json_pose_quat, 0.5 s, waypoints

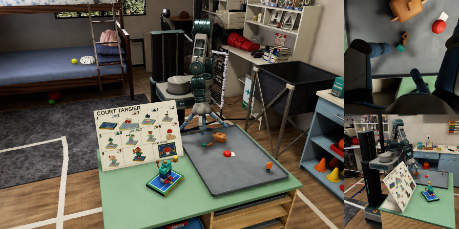R 391 33 98, 30 3 -95, 82 -53 24, 66, tips 0 -42 157, 124 0 138, 0 43 157, -124 0 138. Base. Camera 1481 -499 839, -84 27 -47, 31 95 0
{"arm": {"position": [0.391, 0.033, 0.098], "rotation": [0.060, 0.862, 0.483, 0.138], "gripper": 0.066, "thumb": [0.000, -0.042, 0.157], "index": [0.124, 0.000, 0.138], "middle": [0.000, 0.043, 0.157], "ring": [-0.124, 0.000, 0.138]}, "base": [0.000, 0.000, 0.000]}

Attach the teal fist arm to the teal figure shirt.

{"arm": {"position": [0.411, 0.035, 0.060], "rotation": [0.010, 0.873, 0.487, 0.022], "gripper": 0.043, "thumb": [0.000, -0.031, 0.157], "index": [0.123, 0.000, 0.138], "middle": [0.000, 0.030, 0.157]}, "base": [0.000, 0.000, 0.001]}
